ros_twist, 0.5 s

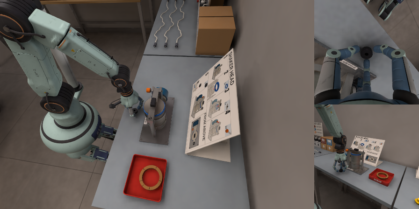R 289 28 24, 1 0 -100, -12 99 0, 39, tips 0 -27 146, 24 14 145, -24 14 145. Camera 506 -439 731, -11 58 -81, 99 6 -9

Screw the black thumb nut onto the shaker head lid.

twist: {linear: {x: -0.002, y: 0.000, z: -0.007}, angular: {x: 0.00, y: 0.00, z: 0.00}}
gripper: {position: 0.037}
thumb: {thumb_x: 0.000, thumb_y: -0.005, thumb_z: 0.005}
index: {index_x: 0.005, index_y: 0.003, index_z: 0.006}
middle: {middle_x: -0.003, middle_y: 0.002, middle_z: 0.006}
